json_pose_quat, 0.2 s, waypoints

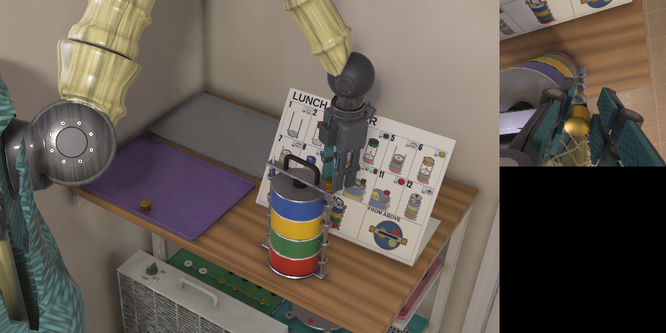R 195 -723 1134, 2 -1 -100, -97 -23 -1, 25. Base. Camera -883 -268 1985, 79 -20 -59, -23 -97 2
{"arm": {"position": [0.195, -0.723, 1.134], "rotation": [0.002, -0.783, 0.622, -0.008], "gripper": 0.025}, "base": [0.000, 0.000, 0.000]}

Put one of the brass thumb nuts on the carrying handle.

{"arm": {"position": [0.186, -0.723, 1.130], "rotation": [0.000, -0.606, 0.796, -0.004], "gripper": 0.020}}
